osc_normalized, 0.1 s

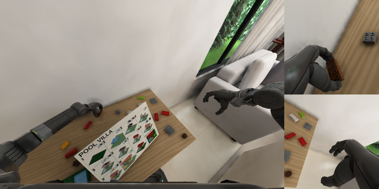R 370 -372 312, 0 0 -100, 97 26 1, 69, tips 15 5 125, 24 89 126, 6 89 125, -10 40 66, -22 39 59. L 498 357 51, 1 0 -100, -100 10 -1, 58, tips 15 -9 124, 24 -82 125, 7 -82 125, -10 -41 58, -21 -40 52. Base. Head 0 47. Camera 71 0 726, 68 0 -73, 0 -100 0

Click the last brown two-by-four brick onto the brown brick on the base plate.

[0.000, 0.000, 0.000, 0.000, 0.000, 0.000, -0.43, 0.000, 0.000, 0.000, 0.000, 0.000, 0.000, 0.000, 0.000, 0.000, 0.000, 0.000, 0.000, 0.000, 0.000, 0.000, -0.034, -0.039, 0.124, 0.000, -0.002, -0.020, 0.09, 0.000, 0.000, 0.000, 0.000, 0.000, 0.000, 0.000, 0.000, 0.000, -0.003, -0.004, -0.006, 0.000, 0.000, 0.000, 0.000, 0.000, 0.000, 0.000, 0.000]
